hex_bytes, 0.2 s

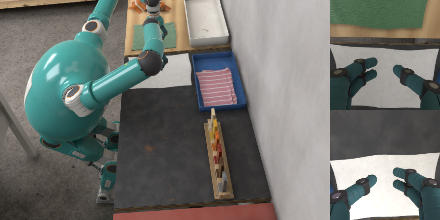R -128 1086 1266, 0 100 -1, -100 0 1, 26, tips 0 -22 145, 12 21 146, -12 21 146. L -129 1085 1488, -1 100 -1, 100 1 0, 26, tips 0 22 145, 12 -21 147, -12 -21 147. Base. Camera 1201, -6 74 67, 100 8 0

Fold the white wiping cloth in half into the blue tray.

7FE8048047FB7F9803C9F8008008008008008008008008008027FD7FC800800800CA8800800800800800800800800800800800800
